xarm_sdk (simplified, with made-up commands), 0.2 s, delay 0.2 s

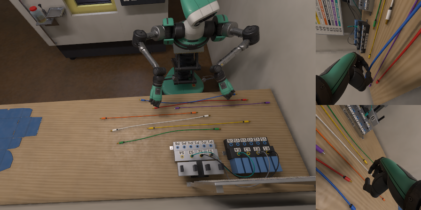R 684 -330 114, 2 -34 -94, 100 8 -1, 5, tips 18 33 107, 18 62 108, 6 43 75, -10 40 66, -22 39 59. L 640 187 86, 3 68 -73, -100 3 -1, 0, tips 18 -38 107, 19 -54 109, 6 -44 64, -10 -41 57, -21 -41 52. Base. Camera 1148 -282 1003, -45 -3 -89, 3 100 -5
right.set_servo_cartesian([683.7, -329.7, 113.8, -179.7, 20.1, 94.6])
right.set_gripper_position(44)
right.move_thumb(17.8, 32.6, 106.6)
right.move_index(17.9, 61.8, 107.8)
right.move_middle(6.4, 43.3, 74.5)
right.move_ring(-9.7, 40.2, 66.4)
right.move_little(-21.6, 39.2, 59.2)
left.set_servo_cartesian([640.0, 187.3, 86.4, -179.1, 42.9, -91.0])
left.set_gripper_position(0)
left.move_thumb(17.6, -38.2, 106.9)
left.move_index(18.8, -53.7, 108.6)
left.move_middle(6.3, -44.0, 63.7)
left.move_ring(-9.6, -41.1, 57.3)
left.move_little(-21.4, -40.8, 52.0)
base.move(0.0, 0.0, 0.0)

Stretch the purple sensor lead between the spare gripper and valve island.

right.set_servo_cartesian([683.9, -329.6, 113.5, -179.7, 20.2, 94.6])
right.set_gripper_position(45)
right.move_thumb(17.8, 32.4, 106.7)
right.move_index(17.6, 61.9, 107.8)
right.move_middle(6.4, 43.3, 74.6)
right.move_ring(-9.8, 40.2, 66.5)
right.move_little(-21.4, 39.2, 59.3)
left.set_servo_cartesian([606.2, 192.4, 34.6, -179.7, 43.1, -89.9])
left.set_gripper_position(2)
left.move_thumb(20.6, -60.2, 91.0)
left.move_index(23.7, -32.8, 92.7)
left.move_middle(6.3, -44.8, 62.4)
left.move_ring(-9.8, -42.3, 56.1)
left.move_little(-21.4, -41.8, 51.0)
base.move(-0.1, 0.0, 0.0)
